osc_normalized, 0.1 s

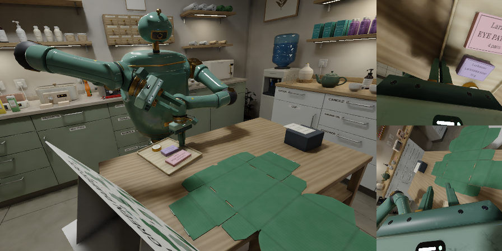R 532 -152 281, 46 71 -54, 53 -70 -47, 30. L 332 -24 20, 1 0 -100, 17 -99 0, 4. Camera 1022 -426 444, -78 50 -38, 56 83 -5

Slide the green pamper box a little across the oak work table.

[0.000, 0.000, 0.000, 0.000, 0.000, 0.000, 0.46, -0.029, -0.008, 0.003, -0.005, -0.001, 0.034, 1.00]
